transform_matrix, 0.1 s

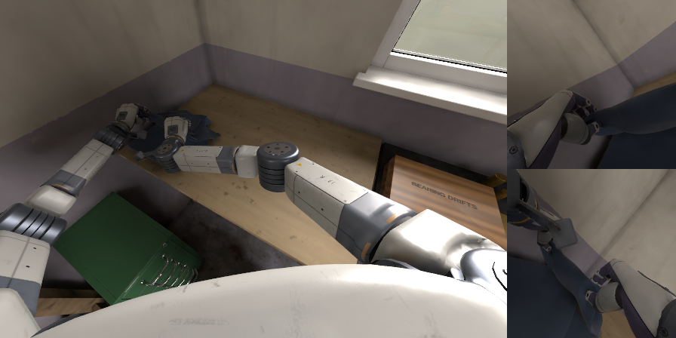R 696 201 116, 67 1 -74, 74 4 67, 2, tips 18 45 121, 18 63 126, 4 59 126, -13 53 122, -28 55 109. L 813 351 114, 70 -15 -70, -70 6 -71, 2, tips 22 -41 123, 28 -59 126, 3 -58 125, -12 -52 120, -28 -55 109. Base. Head -9 54. Camera 123 -11 590, 58 -9 -81, -15 -99 0
right matrix: -0.034 0.740 0.672 0.696 0.999 0.040 0.006 0.201 -0.023 0.672 -0.740 0.116; gripper: 0.002; thumb: 0.018 0.045 0.121; index: 0.018 0.063 0.126; middle: 0.004 0.059 0.126; ring: -0.013 0.053 0.122; little: -0.028 0.055 0.109
left matrix: -0.149 -0.703 0.695 0.813 -0.987 0.064 -0.147 0.351 0.059 -0.708 -0.704 0.114; gripper: 0.002; thumb: 0.022 -0.041 0.123; index: 0.028 -0.059 0.126; middle: 0.003 -0.058 0.125; ring: -0.012 -0.052 0.120; little: -0.028 -0.055 0.109
base: 0.000 0.000 0.000
head: -0.151 0.940

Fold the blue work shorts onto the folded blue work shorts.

right matrix: -0.035 0.739 0.673 0.691 0.999 0.040 0.008 0.205 -0.022 0.673 -0.739 0.111; gripper: 0.000; thumb: 0.020 0.073 0.106; index: 0.020 0.039 0.116; middle: 0.004 0.048 0.120; ring: -0.012 0.054 0.121
left matrix: -0.153 -0.704 0.694 0.808 -0.986 0.063 -0.153 0.356 0.064 -0.708 -0.704 0.109; gripper: 0.000; thumb: 0.020 -0.074 0.104; index: 0.020 -0.038 0.116; middle: 0.004 -0.048 0.120; ring: -0.012 -0.051 0.120
head: -0.148 0.940
